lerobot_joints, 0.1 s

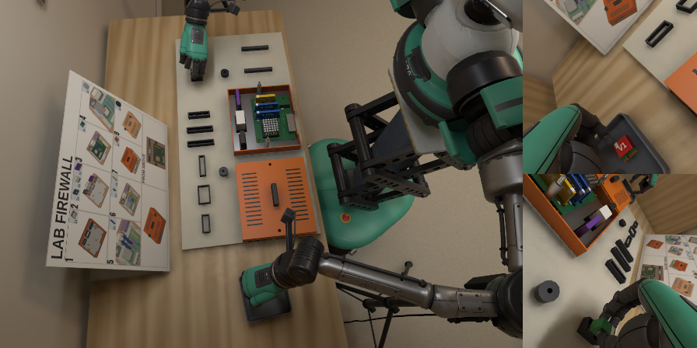R joints 89 45 -94 63 127 -56 -94, 631 -232 52, 30 0 -95, -1 100 0, 8, tips 15 36 124, 24 59 125, 7 59 125, -10 40 58, -21 40 53. L joints 107 78 -114 104 64 -56 33, 503 409 55, -18 17 -97, -98 -2 18, 20, tips 15 -22 125, 15 -72 126, 6 -43 74, -10 -40 66, -22 -39 58. Torso joints 233. Base. Camera 545 455 850, -8 -38 -92, -99 13 4
{"right_j1.pos": 89.0, "right_j2.pos": 45.3, "right_j3.pos": -94.2, "right_j4.pos": 63.0, "right_j5.pos": 126.7, "right_j6.pos": -55.6, "right_j7.pos": -94.1, "right_grip.pos": 8, "right_thumb_x.pos": 15.3, "right_thumb_y.pos": 36.0, "right_thumb_z.pos": 124.0, "right_index_x.pos": 23.7, "right_index_y.pos": 59.0, "right_index_z.pos": 125.2, "right_middle_x.pos": 6.9, "right_middle_y.pos": 59.0, "right_middle_z.pos": 125.1, "right_ring_x.pos": -9.8, "right_ring_y.pos": 40.0, "right_ring_z.pos": 58.3, "right_little_x.pos": -21.5, "right_little_y.pos": 40.1, "right_little_z.pos": 53.0, "left_j1.pos": 106.9, "left_j2.pos": 78.0, "left_j3.pos": -113.8, "left_j4.pos": 104.4, "left_j5.pos": 64.5, "left_j6.pos": -56.3, "left_j7.pos": 33.1, "left_grip.pos": 21, "left_thumb_x.pos": 14.5, "left_thumb_y.pos": -22.3, "left_thumb_z.pos": 124.6, "left_index_x.pos": 15.1, "left_index_y.pos": -71.7, "left_index_z.pos": 125.7, "left_middle_x.pos": 6.2, "left_middle_y.pos": -42.9, "left_middle_z.pos": 73.5, "left_ring_x.pos": -9.9, "left_ring_y.pos": -40.1, "left_ring_z.pos": 65.8, "left_little_x.pos": -21.5, "left_little_y.pos": -39.0, "left_little_z.pos": 58.4, "t1.pos": 232.6, "forward.pos": 0.0, "left.pos": 0.0, "turn_left.pos": 0.0}

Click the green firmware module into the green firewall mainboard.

{"right_j1.pos": 91.0, "right_j2.pos": 45.9, "right_j3.pos": -95.2, "right_j4.pos": 64.1, "right_j5.pos": 127.0, "right_j6.pos": -56.3, "right_j7.pos": -92.9, "right_grip.pos": 0, "right_thumb_x.pos": 19.2, "right_thumb_y.pos": 65.4, "right_thumb_z.pos": 110.2, "right_index_x.pos": 21.5, "right_index_y.pos": 44.7, "right_index_z.pos": 119.8, "right_middle_x.pos": 5.4, "right_middle_y.pos": 44.2, "right_middle_z.pos": 117.5, "right_ring_x.pos": -9.8, "right_ring_y.pos": 40.8, "right_ring_z.pos": 56.7, "right_little_x.pos": -21.3, "right_little_y.pos": 40.7, "right_little_z.pos": 52.2, "left_j1.pos": 111.6, "left_j2.pos": 78.6, "left_j3.pos": -115.0, "left_j4.pos": 105.2, "left_j5.pos": 66.9, "left_j6.pos": -59.2, "left_j7.pos": 31.4, "left_grip.pos": 21, "left_thumb_x.pos": 14.7, "left_thumb_y.pos": -22.4, "left_thumb_z.pos": 124.6, "left_index_x.pos": 14.7, "left_index_y.pos": -71.0, "left_index_z.pos": 124.8, "left_middle_x.pos": 6.1, "left_middle_y.pos": -42.7, "left_middle_z.pos": 73.3, "left_ring_x.pos": -10.0, "left_ring_y.pos": -40.2, "left_ring_z.pos": 65.5, "left_little_x.pos": -20.7, "left_little_y.pos": -39.1, "left_little_z.pos": 59.4, "t1.pos": 233.6, "forward.pos": 0.0, "left.pos": 0.0, "turn_left.pos": 0.0}
